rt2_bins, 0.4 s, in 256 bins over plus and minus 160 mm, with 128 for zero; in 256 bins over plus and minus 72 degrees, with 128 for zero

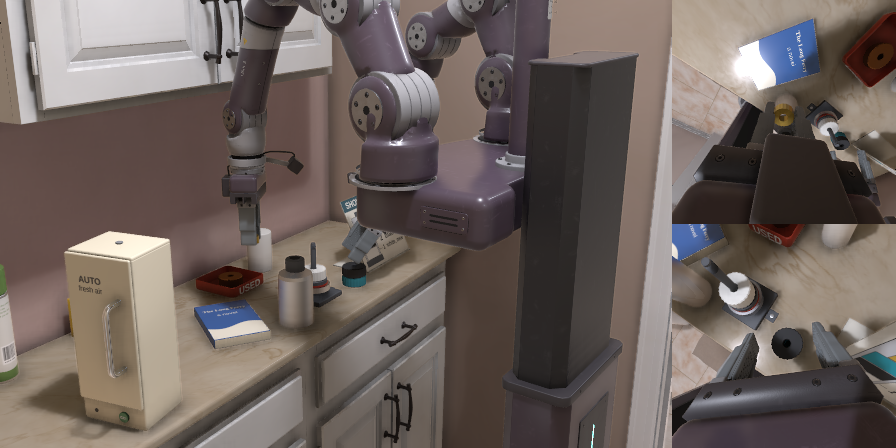R 396 -155 79, 40 41 -82, 72 -69 0, 76. L 418 132 179, -1 0 -100, 54 -84 -1, 27. Base. Camera -566 1116 614, 60 -75 -29, -79 -62 -1

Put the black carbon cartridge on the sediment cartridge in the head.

0 127 128 105 128 128 128 49 128 128 128 128 128 128 196 128 128 128
